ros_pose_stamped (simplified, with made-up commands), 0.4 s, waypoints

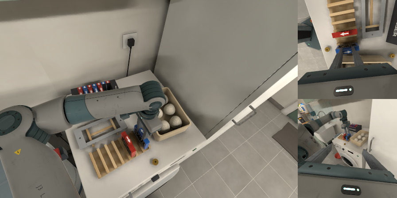R 363 -314 341, 23 87 -43, 85 -40 -34, 128. L 510 192 101, 0 0 -100, 87 49 0, 35. Base. Camera 241 261 701, 59 -14 -79, -4 -99 14
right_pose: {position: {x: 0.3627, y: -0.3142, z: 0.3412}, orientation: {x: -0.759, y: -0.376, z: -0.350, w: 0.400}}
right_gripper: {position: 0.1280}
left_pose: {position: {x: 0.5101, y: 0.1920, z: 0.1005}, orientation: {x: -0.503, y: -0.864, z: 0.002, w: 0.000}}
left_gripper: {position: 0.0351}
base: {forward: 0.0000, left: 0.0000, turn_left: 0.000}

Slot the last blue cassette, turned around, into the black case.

right_pose: {position: {x: 0.3624, y: -0.3143, z: 0.3413}, orientation: {x: -0.759, y: -0.377, z: -0.350, w: 0.400}}
left_pose: {position: {x: 0.5103, y: 0.1910, z: 0.2016}, orientation: {x: -0.454, y: -0.891, z: 0.002, w: -0.001}}
left_gripper: {position: 0.0241}
base: {forward: 0.0001, left: -0.0001, turn_left: -0.001}
